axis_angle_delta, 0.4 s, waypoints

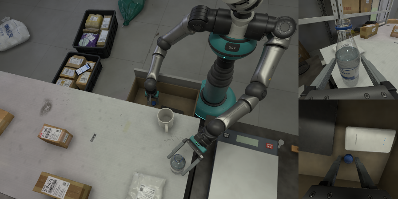R 267 -379 20, -1 0 -100, 6 -100 -1, 44. L 676 -129 330, 77 -54 -34, -57 -82 -1, 80. Camera 862 -103 1274, -43 -22 -88, -30 95 -9

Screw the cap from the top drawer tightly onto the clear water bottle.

right position: 0.0 0.0 -0.4; rotation: -0.56 -0.75 -0.36 0.1
left position: 0.3 -0.2 0.0; rotation: 0.16 0.03 0.99 0.3
